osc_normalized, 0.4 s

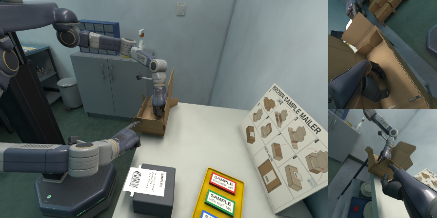R 488 -230 844, 16 38 -91, 35 84 41, 0, tips 31 83 87, 27 143 97, 5 40 64, -10 38 59, -21 38 54. L 571 54 822, 15 24 -96, -2 97 24, 34, tips 15 -21 125, 23 -68 123, 7 -73 125, -10 -40 66, -22 -39 60. Base. Camera 625 -649 1319, -3 83 -56, 99 8 6

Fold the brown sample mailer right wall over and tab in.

[0.163, 0.254, 0.057, 0.111, -0.032, 0.220, 1.00, 0.000, 0.000, 0.000, -0.005, 0.014, -0.010, 0.000, 0.000, 0.000, 0.000, 0.000, 0.000, 0.000, 0.000, 0.000, 0.003, 0.001, -0.002, 0.000, 0.000, 0.000, -0.11, 0.000, 0.000, 0.000, 0.001, -0.002, -0.006, 0.000, 0.000, 0.000, 0.000, 0.000, 0.000, 0.000, 0.000, 0.000, 0.000, 0.000, 0.000]
